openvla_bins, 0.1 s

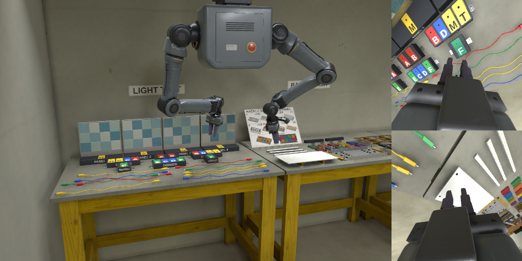R 497 60 1795, 29 88 39, 37 -48 80, 22. L 106 19 1807, -9 89 45, 86 30 -41, 22. Base. Camera 595, -2 -98 -21

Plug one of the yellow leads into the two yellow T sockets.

125 137 129 125 122 114 59 116 145 122 118 134 144 59 128 128 128
